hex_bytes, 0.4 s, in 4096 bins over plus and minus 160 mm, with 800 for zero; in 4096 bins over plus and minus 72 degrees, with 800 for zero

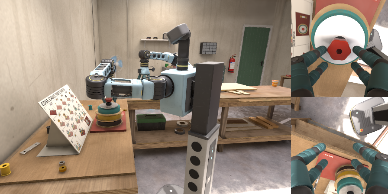R -6 251 1284, 0 100 0, 51 0 -86, 50, tips 19 -33 131, 19 33 131, -19 32 131, -19 -33 131. L -227 307 1068, 0 100 0, 93 0 38, 48, tips 19 32 131, 19 -32 131, -19 -32 131, -19 32 131. Base. Camera 1322, 0 26 97, 100 -2 0

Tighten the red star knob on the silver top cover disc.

8008008008008008008E08008008008008008008008008008008008008588B38008037F829891E800800800800800800800800800800800800800800800
